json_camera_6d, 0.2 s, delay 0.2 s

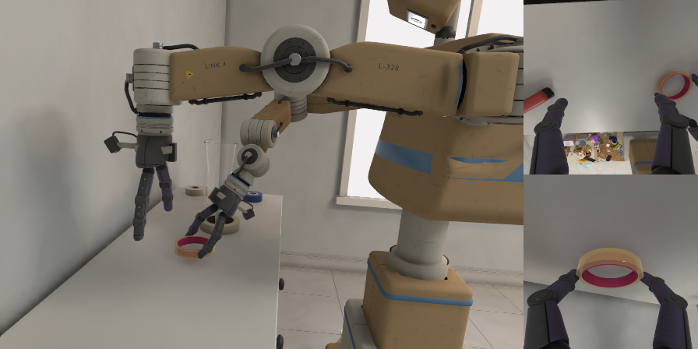R -153 160 861, -57 82 -9, 44 22 -87, 88, tips 0 -53 146, 0 51 147. L -189 75 655, -6 98 21, 7 -21 98, 126, tips 0 75 146, 0 -74 147. Camera 384, 6 -98 -21
{"right": {"position": [-0.153, 0.160, 0.861], "rotation": [0.692, 0.536, 0.485, 0.442, 0.217, -0.870], "gripper": 0.088, "thumb": [0.000, -0.053, 0.146], "index": [0.000, 0.051, 0.147]}, "left": {"position": [-0.189, 0.075, 0.655], "rotation": [-0.996, -0.073, 0.052, 0.066, -0.209, 0.976], "gripper": 0.126, "thumb": [0.000, 0.075, 0.146], "index": [0.000, -0.074, 0.147]}}

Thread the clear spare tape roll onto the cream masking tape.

{"right": {"position": [-0.139, 0.080, 0.890], "rotation": [0.729, 0.556, 0.398, 0.333, 0.219, -0.917], "gripper": 0.073, "thumb": [0.000, -0.026, 0.144], "index": [0.000, 0.010, 0.139]}, "left": {"position": [-0.189, 0.075, 0.655], "rotation": [-0.996, -0.073, 0.052, 0.066, -0.209, 0.976], "gripper": 0.126, "thumb": [0.000, 0.075, 0.146], "index": [0.000, -0.074, 0.147]}}
